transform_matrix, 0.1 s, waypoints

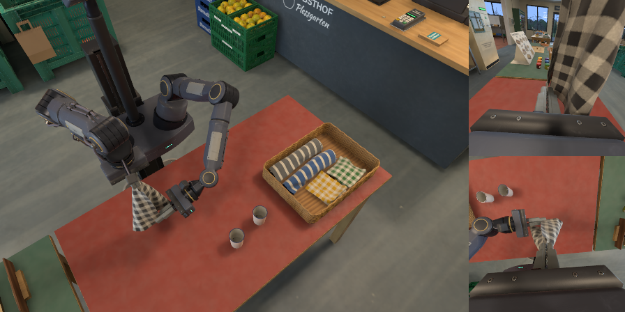R 531 -175 438, -1 0 -100, 0 -100 0, 2. L 554 -160 221, 0 -97 -25, -100 0 0, 2. Base. Camera 1092 -213 1216, -48 34 -80, 59 81 -1
right matrix: 1.000 0.004 -0.006 0.531 0.004 -1.000 0.004 -0.175 -0.006 -0.004 -1.000 0.438; gripper: 0.002
left matrix: 0.000 -1.000 0.001 0.554 -0.246 -0.001 -0.969 -0.160 0.969 0.000 -0.246 0.221; gripper: 0.002
base: 0.000 0.000 0.000

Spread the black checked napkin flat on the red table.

right matrix: 1.000 0.027 0.000 0.529 0.027 -0.999 0.026 -0.176 0.001 -0.026 -1.000 0.437; gripper: 0.003
left matrix: 0.001 -1.000 0.001 0.553 -0.272 -0.001 -0.962 -0.154 0.962 0.000 -0.272 0.223
base: -0.001 0.000 0.000
